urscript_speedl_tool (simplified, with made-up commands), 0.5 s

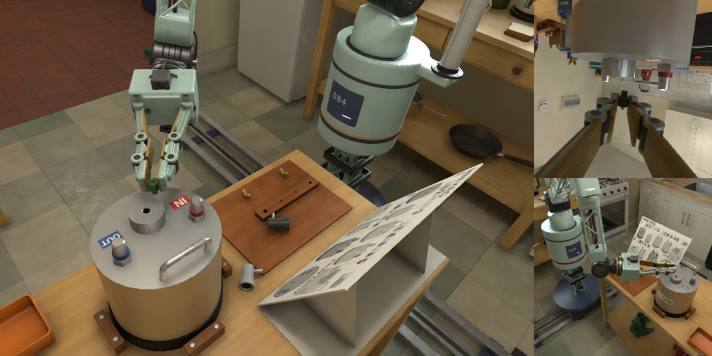R -142 442 456, 8 8 -99, 100 -5 8, 17. Camera 720, 6 69 72, 100 -9 0

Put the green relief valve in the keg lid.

speedl(in_tool([0.023, -0.018, 0.030, 0.08, -0.07, -0.08]), a=5)
rq_move(255)
